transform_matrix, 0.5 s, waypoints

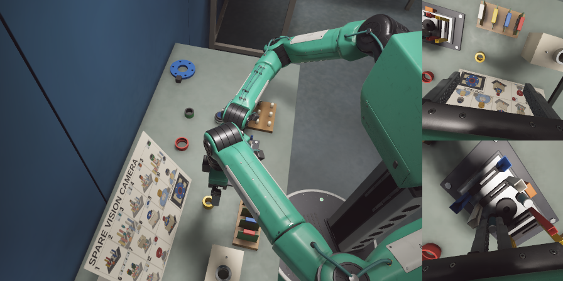R 481 -232 65, 1 1 -100, -58 81 1, 13. L 589 -15 277, 1 0 -100, 34 94 1, 110. Base. Camera 724 382 1115, -14 -54 -83, -98 21 3
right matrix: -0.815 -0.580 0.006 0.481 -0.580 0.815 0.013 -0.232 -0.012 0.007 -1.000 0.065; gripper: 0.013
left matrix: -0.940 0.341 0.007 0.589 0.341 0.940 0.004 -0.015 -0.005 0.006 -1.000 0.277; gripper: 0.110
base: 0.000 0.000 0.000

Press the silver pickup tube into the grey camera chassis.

right matrix: -0.811 -0.585 0.000 0.481 -0.585 0.811 0.009 -0.232 -0.005 0.007 -1.000 0.079; gripper: 0.028
left matrix: -0.943 0.332 0.000 0.589 0.332 0.943 0.006 -0.016 0.002 0.005 -1.000 0.277
